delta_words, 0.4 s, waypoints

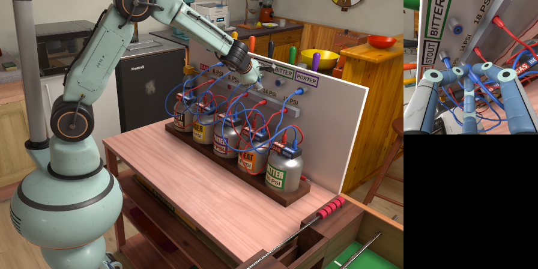R 221 439 1249, 44 60 67, -49 78 -38, 10, tips 0 -12 145, 13 4 145, -13 4 145. Base. Camera 844, 1 47 88, 100 -3 0

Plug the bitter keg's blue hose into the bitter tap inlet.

R right 54 down 18 away 33 cw 9 tipleft 1 close 10t500507496i481493488m520495489 B500500500
